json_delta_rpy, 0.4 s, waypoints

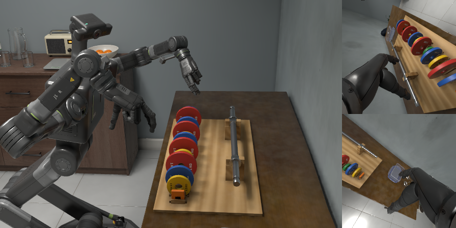R 357 -480 401, 0 0 -100, 100 0 0, 96, tips 15 -12 123, 23 106 124, 6 106 125, -10 40 66, -21 39 60. L 499 240 241, 53 2 -85, -1 100 1, 96, tips 15 12 123, 23 -106 124, 6 -106 125, -10 -40 67, -21 -39 60. Base. Camera 615 -1563 951, -12 90 -42, 99 11 -3

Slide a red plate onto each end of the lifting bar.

{"right": {"position": {"x": 0.0, "y": -0.1, "z": -0.4}, "rotation": {"roll": -0.1, "pitch": 0.0, "yaw": 0.0}, "thumb": {"thumb_x": -0.2, "thumb_y": 0.3, "thumb_z": 0.1}, "index": {"index_x": -0.1, "index_y": 0.1, "index_z": 0.0}, "middle": {"middle_x": 0.1, "middle_y": 0.0, "middle_z": 0.0}, "ring": {"ring_x": -0.6, "ring_y": -0.1, "ring_z": 0.0}, "little": {"little_x": 0.3, "little_y": -0.1, "little_z": 0.0}}, "left": {"position": {"x": -44.4, "y": 18.2, "z": -1.1}, "rotation": {"roll": -0.7, "pitch": 11.7, "yaw": -0.1}, "thumb": {"thumb_x": -0.1, "thumb_y": -0.3, "thumb_z": 0.1}, "index": {"index_x": -0.1, "index_y": -0.1, "index_z": 0.0}, "ring": {"ring_x": -0.7, "ring_y": 0.4, "ring_z": -0.1}, "little": {"little_x": 0.2, "little_y": 0.0, "little_z": -0.2}}, "base": {"forward": -0.1, "left": 0.3, "turn_left": 0.0}}
